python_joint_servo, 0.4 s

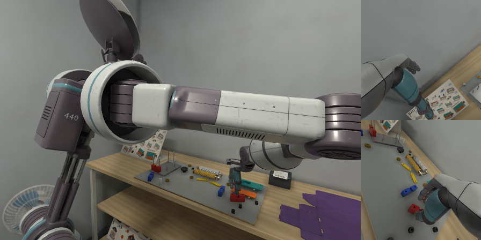R joints 107 69 -116 114 -110 28 -169, 609 -282 80, 0 0 -100, 74 67 0, 34, tips 21 30 153, 30 85 155, 5 85 154. L joints 88 61 -22 94 66 -105 15, 684 524 573, 0 0 -100, -100 0 0, 119, tips 21 14 152, 30 -130 154, 6 -130 154. Torso joints 508. Camera -242 -659 550, 73 67 -14, 68 -73 4
right.servo_j([1.862, 1.210, -2.019, 1.994, -1.920, 0.495, -2.953])
right.gripper.move(0.034)
right.move_thumb(0.021, 0.030, 0.153)
right.move_index(0.030, 0.085, 0.155)
right.move_middle(0.005, 0.085, 0.154)
left.servo_j([1.538, 1.062, -0.377, 1.648, 1.152, -1.828, 0.257])
left.gripper.move(0.119)
left.move_thumb(0.021, 0.014, 0.152)
left.move_index(0.030, -0.130, 0.154)
left.move_middle(0.006, -0.130, 0.154)
torso.move(0.508)

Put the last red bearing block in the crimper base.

right.servo_j([1.858, 1.196, -2.040, 1.983, -1.943, 0.479, -2.931])
right.move_middle(0.006, 0.085, 0.154)
left.servo_j([1.535, 1.062, -0.379, 1.646, 1.150, -1.826, 0.256])
torso.move(0.509)
